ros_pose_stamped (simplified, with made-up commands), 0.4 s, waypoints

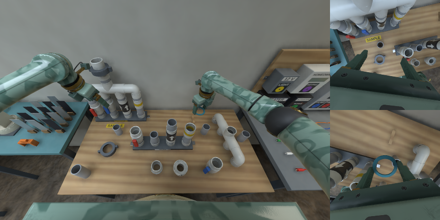R 556 -202 934, 1 1 -100, 50 -86 0, 67. L 495 310 1066, 23 -12 -96, -43 -90 1, 94. Base. Head 0 50. Camera 117 0 1457, 64 0 -77, 0 -100 0
right_pose: {position: {x: 0.5564, y: -0.2016, z: 0.9344}, orientation: {x: -0.966, y: -0.260, z: -0.005, w: 0.002}}
right_gripper: {position: 0.0668}
left_pose: {position: {x: 0.4947, y: 0.3100, z: 1.0661}, orientation: {x: 0.967, y: -0.219, z: 0.129, w: 0.034}}
left_gripper: {position: 0.0942}
base: {forward: 0.0000, left: 0.0000, turn_left: 0.000}
head: {pan: -0.002, tilt: 0.873}

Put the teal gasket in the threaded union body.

right_pose: {position: {x: 0.4302, y: -0.1471, z: 0.9510}, orientation: {x: -0.980, y: -0.199, z: 0.000, w: 0.005}}
right_gripper: {position: 0.0610}
left_pose: {position: {x: 0.4943, y: 0.3101, z: 1.0678}, orientation: {x: 0.967, y: -0.218, z: 0.130, w: 0.034}}
base: {forward: 0.0001, left: 0.0001, turn_left: 0.000}
